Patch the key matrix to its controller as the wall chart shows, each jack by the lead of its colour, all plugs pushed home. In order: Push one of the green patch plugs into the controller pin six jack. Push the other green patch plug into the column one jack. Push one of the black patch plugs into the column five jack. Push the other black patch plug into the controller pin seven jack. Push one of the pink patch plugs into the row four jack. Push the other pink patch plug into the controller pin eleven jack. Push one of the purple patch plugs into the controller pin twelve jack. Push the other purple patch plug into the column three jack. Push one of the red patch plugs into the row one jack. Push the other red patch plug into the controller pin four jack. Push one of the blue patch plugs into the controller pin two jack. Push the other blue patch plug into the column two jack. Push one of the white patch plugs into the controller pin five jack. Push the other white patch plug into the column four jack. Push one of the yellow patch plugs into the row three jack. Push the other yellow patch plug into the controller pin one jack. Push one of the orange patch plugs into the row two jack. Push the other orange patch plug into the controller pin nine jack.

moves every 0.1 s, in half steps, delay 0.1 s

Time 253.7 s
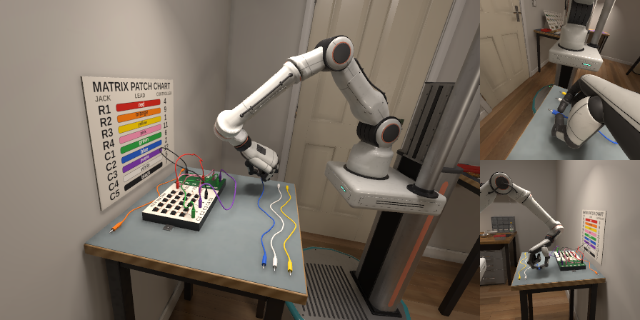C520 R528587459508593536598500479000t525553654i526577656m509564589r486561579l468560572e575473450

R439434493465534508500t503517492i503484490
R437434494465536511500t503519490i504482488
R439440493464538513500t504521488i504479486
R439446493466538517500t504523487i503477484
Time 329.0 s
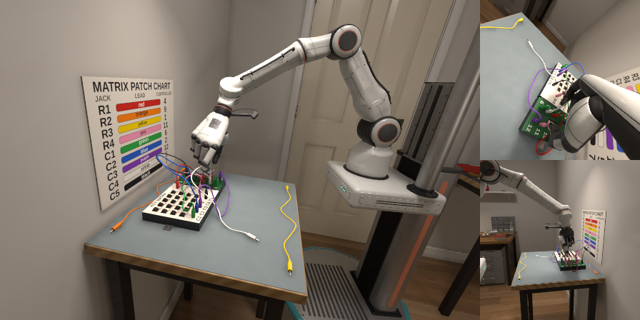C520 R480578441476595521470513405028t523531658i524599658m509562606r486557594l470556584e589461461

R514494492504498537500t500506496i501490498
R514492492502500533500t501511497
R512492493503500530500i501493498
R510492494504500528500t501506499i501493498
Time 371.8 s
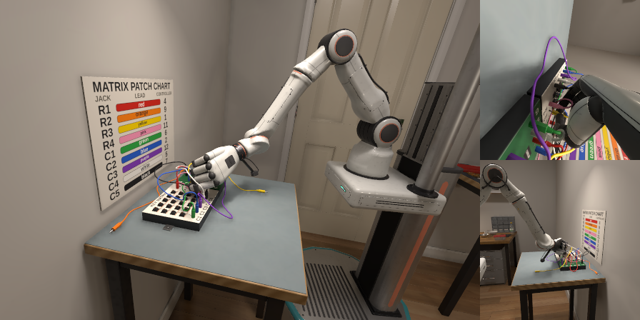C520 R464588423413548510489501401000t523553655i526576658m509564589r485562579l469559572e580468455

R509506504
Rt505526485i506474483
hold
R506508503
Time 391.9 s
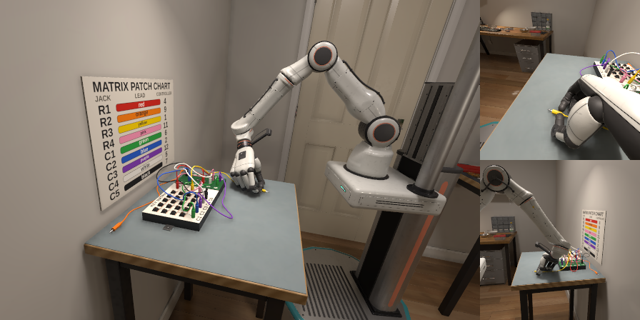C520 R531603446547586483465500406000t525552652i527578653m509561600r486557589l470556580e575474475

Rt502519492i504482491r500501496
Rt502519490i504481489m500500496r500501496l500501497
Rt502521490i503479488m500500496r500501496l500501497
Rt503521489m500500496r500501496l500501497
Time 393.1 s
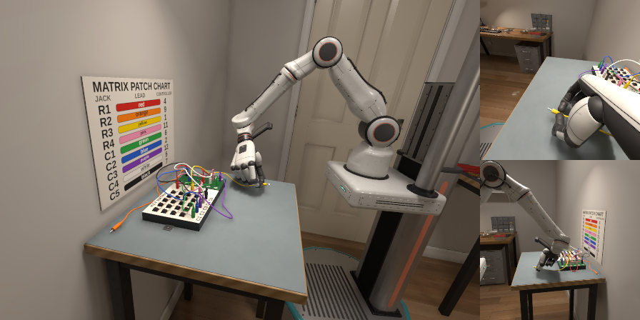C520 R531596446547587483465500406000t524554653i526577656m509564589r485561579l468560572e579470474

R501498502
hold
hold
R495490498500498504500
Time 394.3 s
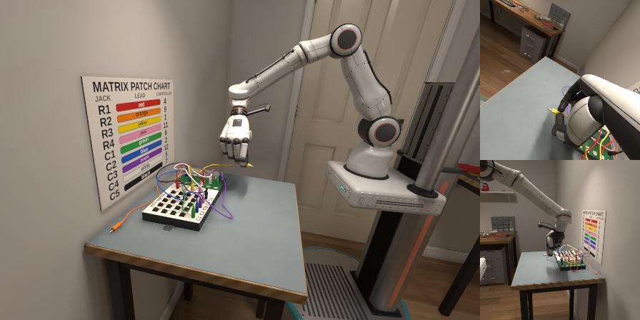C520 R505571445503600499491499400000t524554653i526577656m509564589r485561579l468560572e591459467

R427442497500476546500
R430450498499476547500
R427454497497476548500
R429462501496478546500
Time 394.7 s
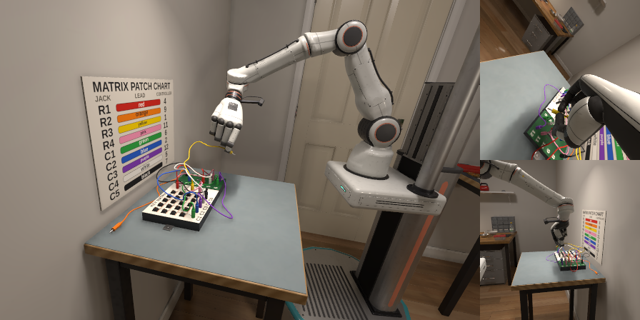C520 R487560444469595495511498401000t524554653i526577656m509564589r485561579l468560572e593458467

R428470502493478545500
R429478501490476547500
R428484502487476546500
R427490504486478545500
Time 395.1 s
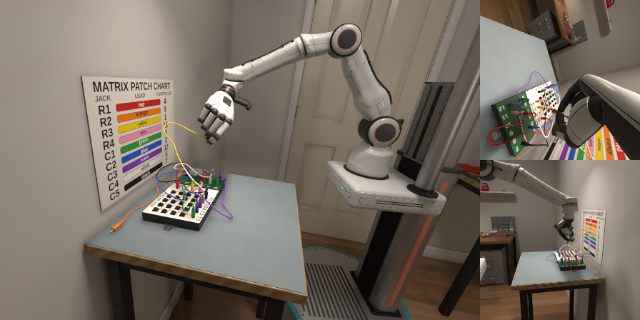C520 R471555444444581482527497404000t524554653i526577656m509564589r485561579l468560572e588462469

R426498502483478544500
R432510501482478542500
R439520502482480538500t503520489i505478485
R454532503486486528500
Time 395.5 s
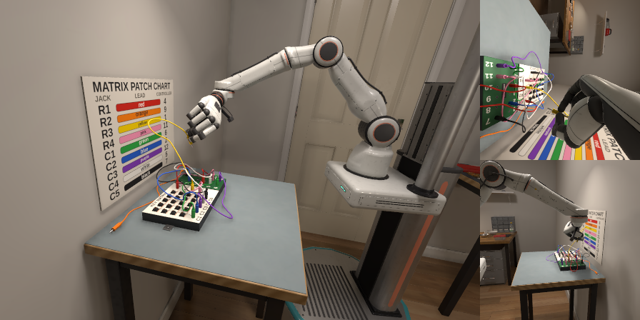C520 R454555443427557462544497410000t524553653i526577656m509564589r485561579l468560572e576473475

R470542503490492519500
R486550499494496510500
R496554500
R502556499
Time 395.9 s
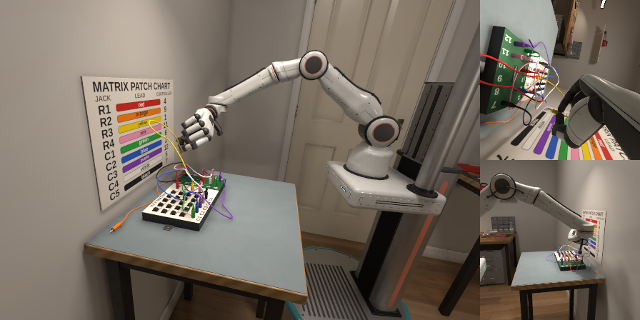C520 R449567443424549456548496412000t524553653i526577656m509564589r485561579l468560572e568483477

R503558501
R503558501
R503556501
R504550500
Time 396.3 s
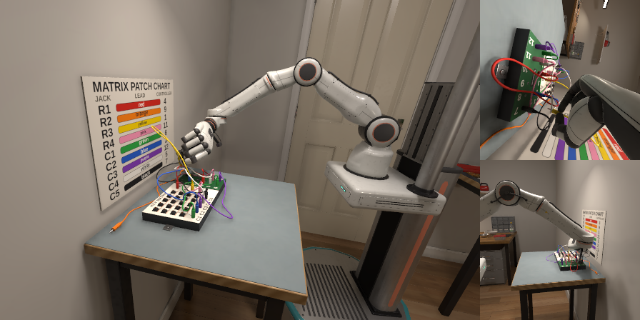C520 R449580443424549457548496412000t524553653i526577656m509564589r485561579l468560572e565489478

R504542500t504523488i505478486
R503530501500500500500
R503518501
R503508501
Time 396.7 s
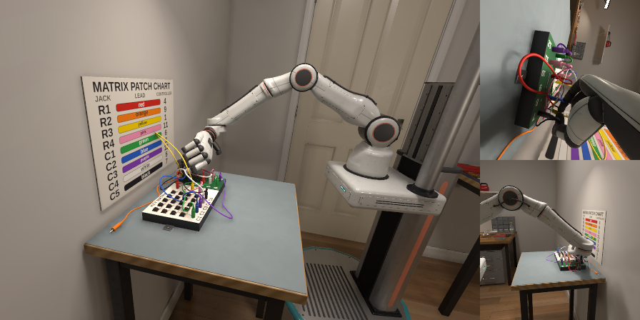C520 R449586443424548456548496412000t524554654i526578656m509564589r485561579l468560572e563493479

Rt504523487i505476485
hold
hold
hold
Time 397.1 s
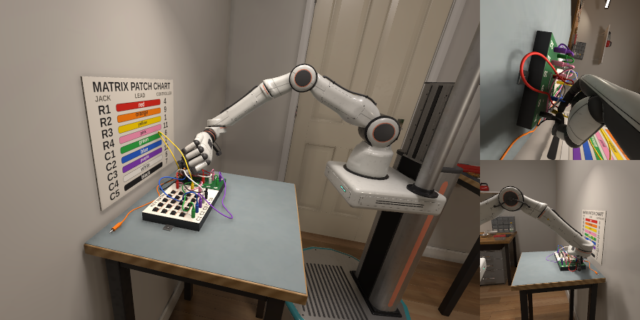C520 R449586443424549457548496412000t524554654i526577657m509564589r485561579l468560572e562493479

hold
hold
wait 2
R502498492505500502500
R500498484508500502500
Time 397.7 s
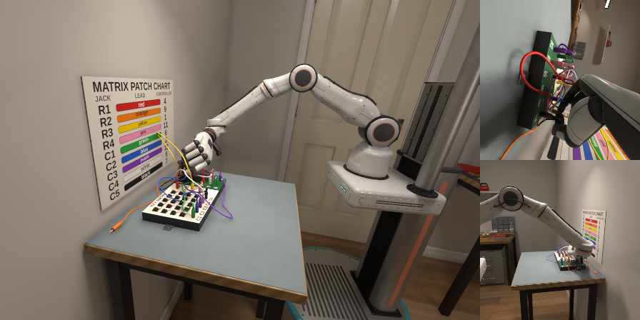C520 R449586443424549457548497412000t524554654i526577657m509564589r485561579l468560572e563492478

R502498487507500501500
R505498502504500500500
R506496510
R508498514
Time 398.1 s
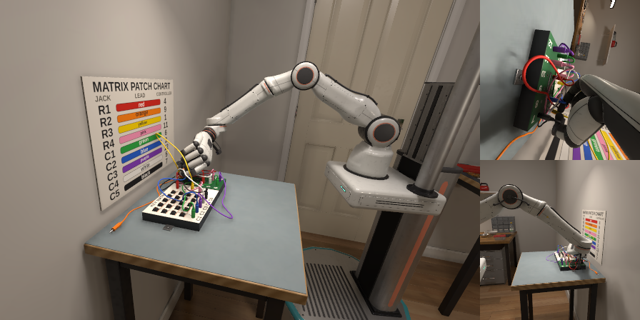C520 R450586441424551459548501412000t525554654i527577657m509564589r485561579l468560572e563491477

R506498510
hold
hold
hold
R504494495
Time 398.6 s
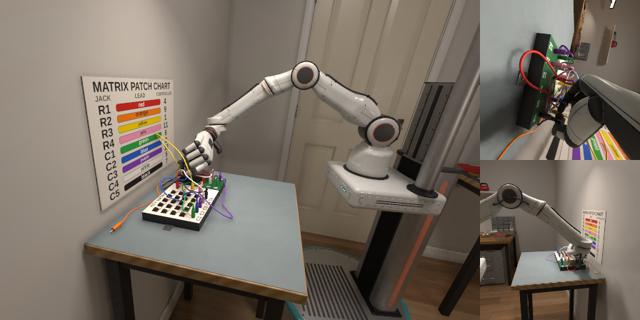C520 R450586442424551459548501412000t525554654i526577657m509564589r485561579l468560572e564491477

R504488486
R503486480
R502486476
R502488476
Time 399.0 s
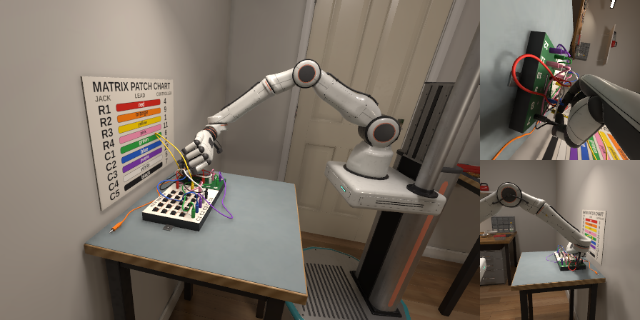C520 R450584438424551459548501412000t525553654i527577657m509564589r485561579l468560572e564489476

R503490480
R501494490
R501496497
hold
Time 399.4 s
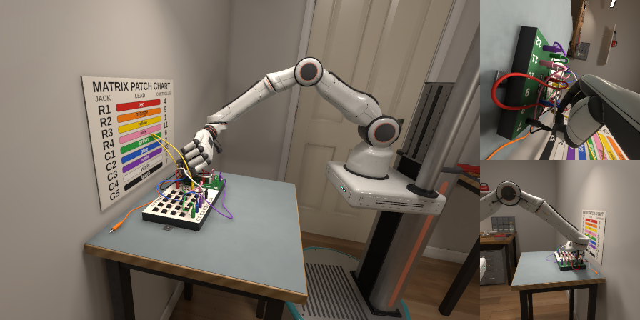C520 R450583436424551459548501412000t525553654i527577657m509564589r485561579l468560572e565488474

hold
hold
hold
R501506506
R500512512
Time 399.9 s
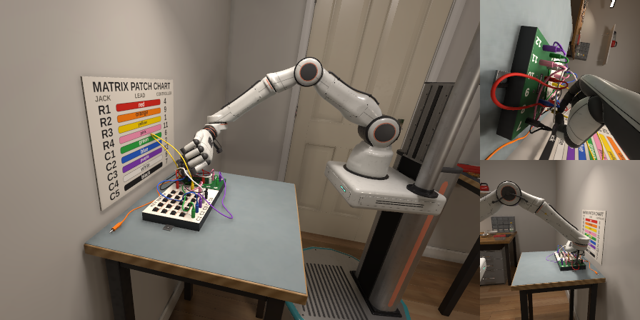C520 R450583436424551459548501412000t525553654i527577657m509564589r485561579l468560572e564488474

R499512519
R499506523
R501504522
R504502519
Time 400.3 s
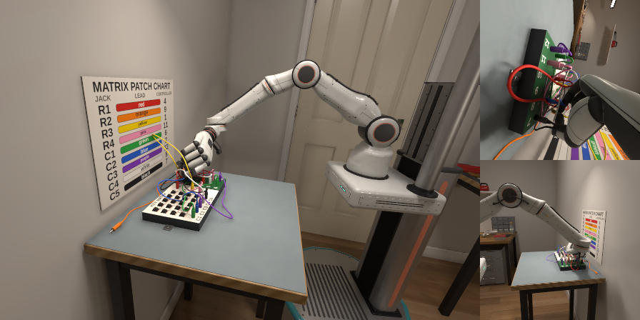C520 R450585440424551459548501412000t525554654i527577657m509564589r485561579l468560572e563490477

hold
R503498505
hold
hold
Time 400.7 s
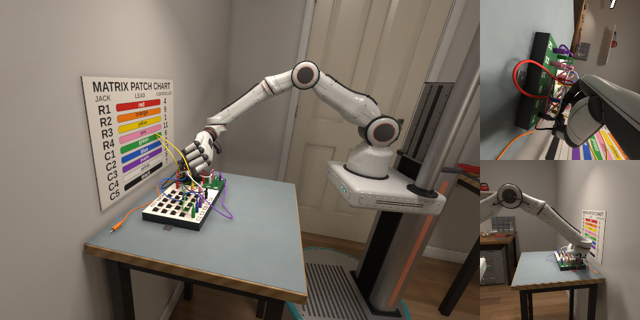C520 R450586442424551459548501412000t525554654i527577657m509564589r485561579l468560572e564491477

hold
hold
R500502500
R499504498499500503500
R499506498
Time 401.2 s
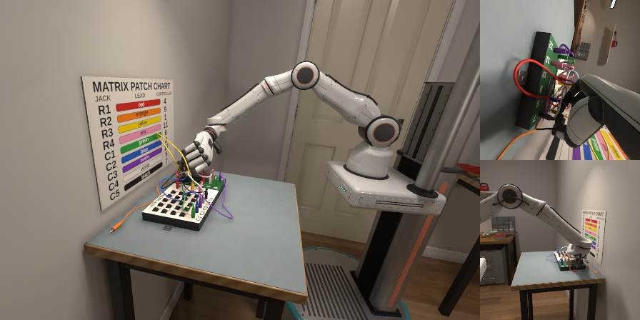C520 R449587442424550459548501412000t525554654i527577657m509564589r485561579l468560572e563491477

R503508501
R507508505
R509506509
R510502510
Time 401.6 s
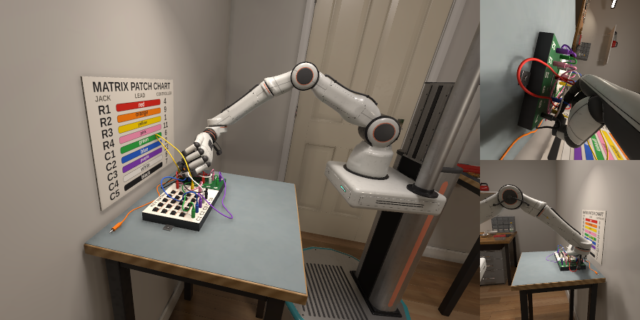C520 R450587442424550459548501412000t524554654i526577657m509564589r485561579l468560572e563491477

R511504512
R512504509498500501500t504525486i505476484
R512502505496500500500
R511506503
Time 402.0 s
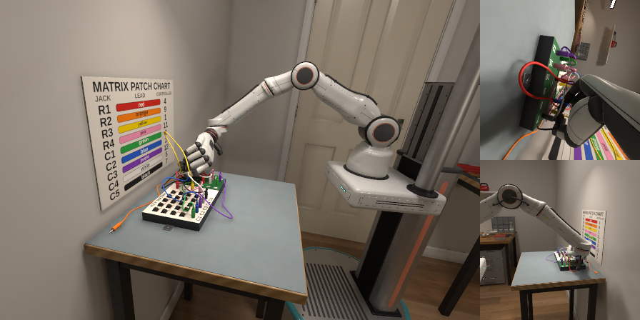C520 R451587443424550459548500412000t524554655i526577658m509564589r485561579l468560572e563491478

R509508504
R509508504
hold
hold
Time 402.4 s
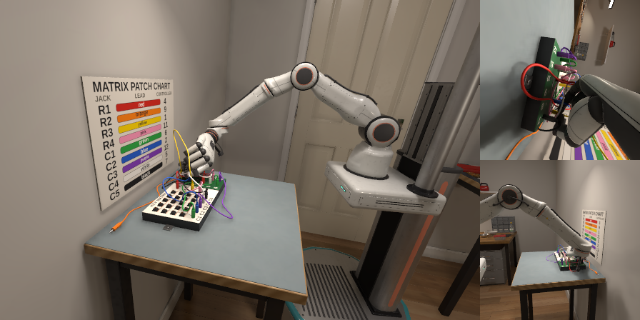C520 R451588443424550458548499412000t523554655i526577658m509564589r485561579l468560572e563491479

Rt505525485i506474483
hold
R506506503
R506508503
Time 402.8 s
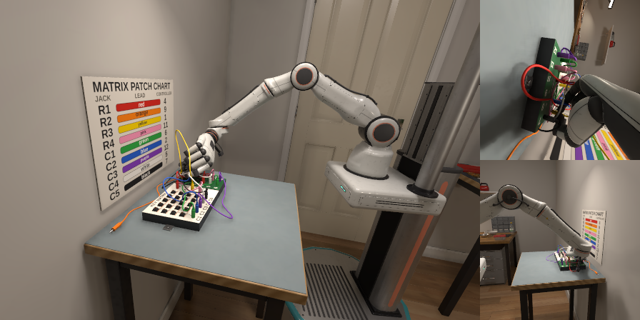C520 R451588443424550458548499412000t523554655i526577658m509564588r485561579l468560572e563492479

R506512503
R508518502
R508524502500500500500
R508526502
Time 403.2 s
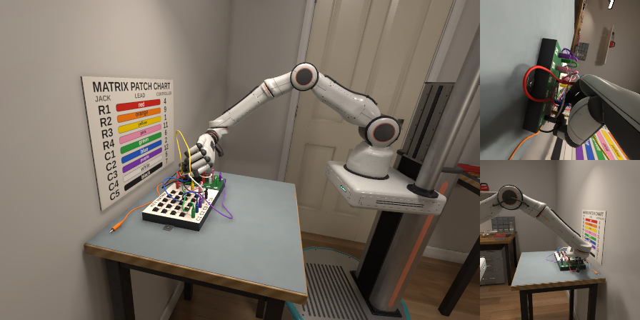C520 R452589444424550458548499412000t522554655i526578658m509564589r485561579l468560572e563492479

R507526501
R507526501
hold
hold
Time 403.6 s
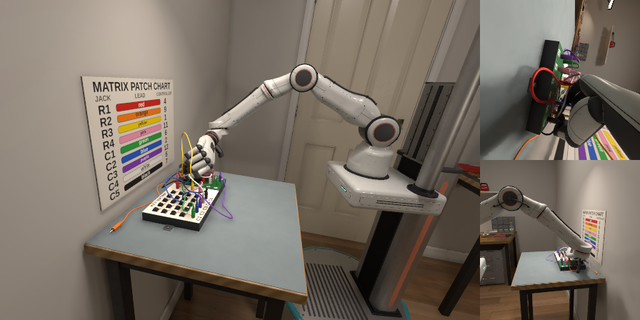C520 R452590444425551458548499412000t522554655i526578658m509564589r485561579l468560572e562493479

R504514500t506525486m500500501
R503508501500500504500t505517490i504482488m500498504r500499502l501498503
R501504502t503504497i501497495m500495508r500497509l501498504
R501500502t503495499i500506498m500500510r500499509l501497510
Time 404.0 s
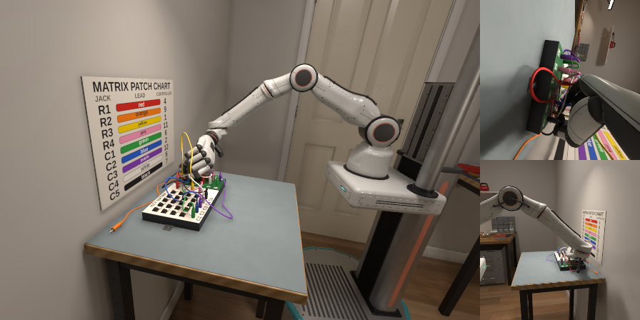C520 R452590444425551458549499413000t522555654i526579657m509560594r486558585l469558576e563493479

R500492500t502494500i499507499m500500509r500499506l501498508
R502482499t502493501i499506500m500501507r500500503
R503476496t502494501i499504500m499501507r500500503l501500503
R501476497t502496501m499501505r500500503
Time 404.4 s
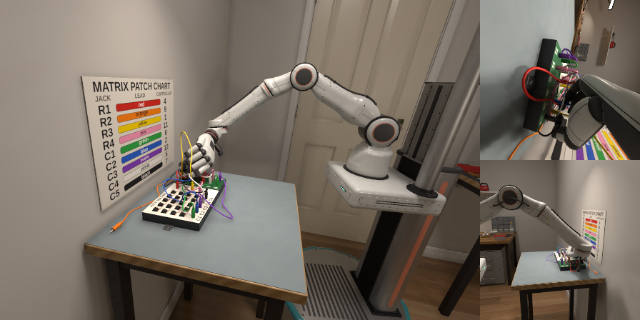C520 R452587444424550458548500412004t524548655i525586657m509562603r486558590l469556583e564491479

R502484499r500500503l501499502
R503494501500500500500t500501500i500499499m500500501r500499502
Rt499504499i500498499
Rt500508497i501494497m500500497r500500498l500501497
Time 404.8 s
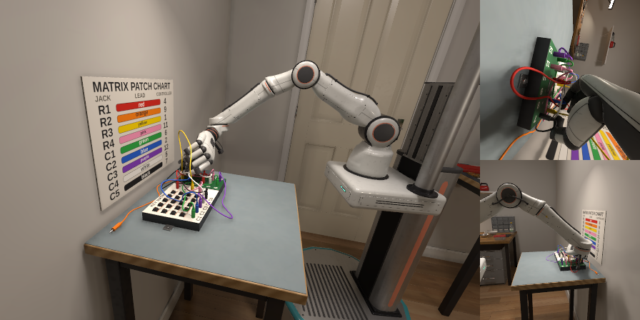C520 R451585444424550458548500412004t525549654i525587657m509562605r486558593l470555585e564490478

Rt501511496i502490496m500499495r500500496l501500496
Rt501511495i502489495r500500496l501501496
Rt500507498m500500495r500500496l501501496
R503500501t499491504i499505503m500500503r500500503l500500503
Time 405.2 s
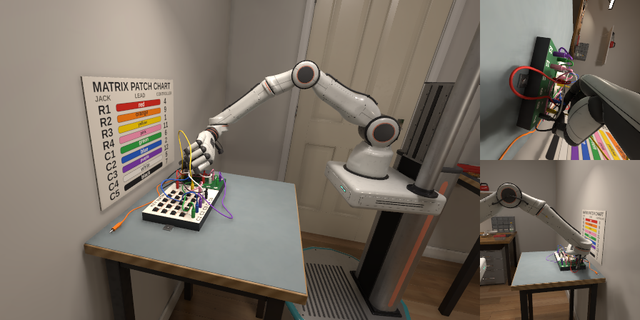C520 R451586443424550458548500412000t526559651i527579653m509561599r486558588l470556580e564490478

Rt498488505i498508505m500502505r500499504l500500503
Rt498487504i498508504m500501506l500499503
Rt500496501i499504502r500500502l500500502
Rt501501499i500501500
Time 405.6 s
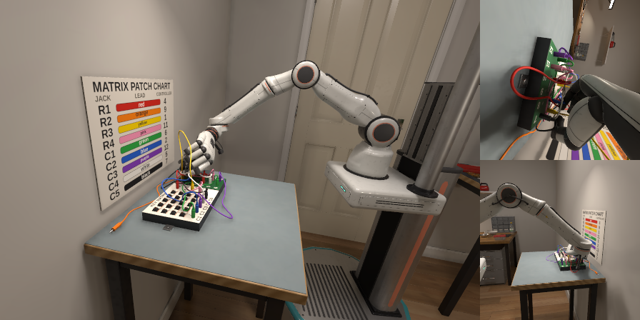C520 R452586444424550458548500412007t524546655i525588658m509562605r486557593l470555584e564490478

R502498499t501509499i501494499
Rt500507500i501493499
Rt500504500i501493499
R503498501t500502500i501494499
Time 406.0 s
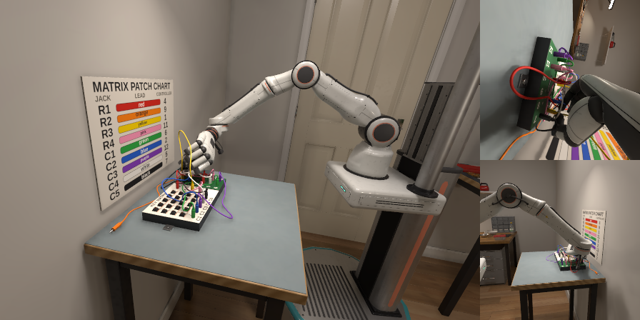C520 R451586443424550458548500412000t524554655i526582657m509562605r486557593l470556585e564490478

Rt500502500i501494499
Rt500502500i501494499
Rt500503500i501494499
Rt500504500i500494499
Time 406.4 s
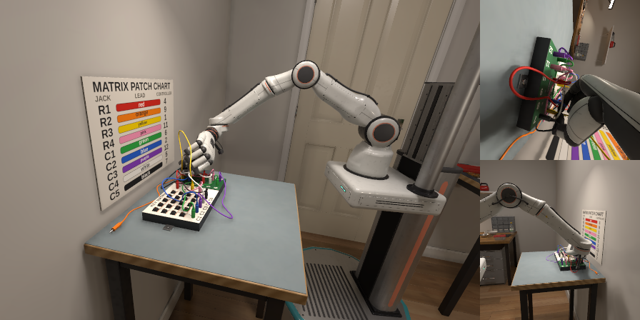C520 R452586443424550458548500412000t524556655i527577658m509562605r486557593l470556585e564490478

Rt500499500i500494499
Rt500502499i500496498
Rt502512493i503487492m500500497r500500497l501500497
Rt502515492i503486491m500500495r500500496l501500496
